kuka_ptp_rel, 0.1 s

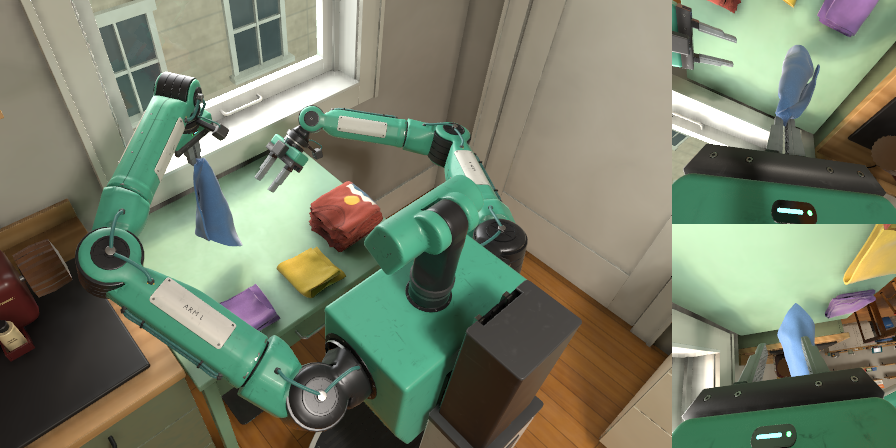R joints 84 37 -79 82 124 -62 -54, 679 -66 925, -1 79 -62, -100 -1 0, 51. L joints 119 26 -95 76 -73 92 -114, 676 118 1110, 20 -7 -98, -24 96 -12, 5. Torso joints 489. Base. Camera -248 470 1912, 51 -44 -74, -64 -77 1

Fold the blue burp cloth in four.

L: PTP_REL {A1 -0.12, A2 -0.02, A3 -0.03, A4 0.10, A5 -0.09, A6 -0.13, A7 0.09}
L: GRIP(5.9)
